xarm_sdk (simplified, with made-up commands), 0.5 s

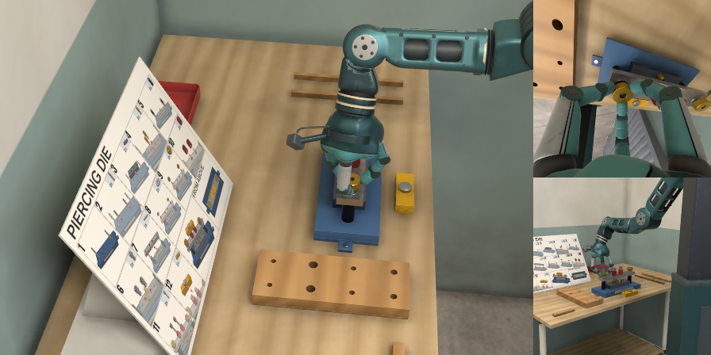R 477 247 915, 5 -17 -98, 33 -93 18, 26, tips 0 -21 151, 19 11 151, -18 11 151. Base. Camera -71 1180 1849, 46 -60 -66, -79 -62 0
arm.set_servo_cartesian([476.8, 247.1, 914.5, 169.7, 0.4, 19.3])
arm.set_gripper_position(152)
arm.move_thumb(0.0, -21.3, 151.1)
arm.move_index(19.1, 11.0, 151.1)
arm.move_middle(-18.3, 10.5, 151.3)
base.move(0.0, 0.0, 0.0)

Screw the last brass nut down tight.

arm.set_servo_cartesian([476.4, 247.4, 916.9, 170.0, -0.1, -13.0])
arm.set_gripper_position(168)
arm.move_thumb(0.0, -23.7, 151.5)
arm.move_index(20.2, 11.1, 151.2)
arm.move_middle(-19.3, 10.6, 151.4)
